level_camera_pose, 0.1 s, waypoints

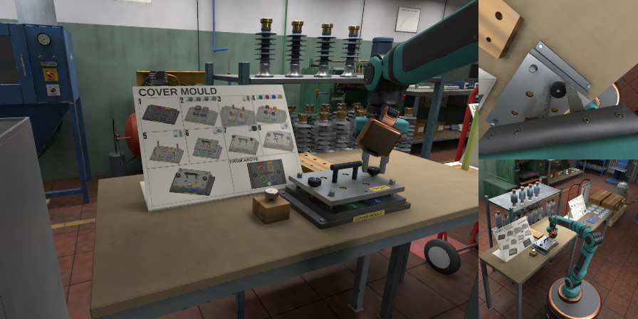R 336 234 698, 0 100 0, 97 0 -25, 29. Base. Camera 315, 0 30 95, 100 -1 0
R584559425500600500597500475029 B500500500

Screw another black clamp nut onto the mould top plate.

R584559425500600500566500425019
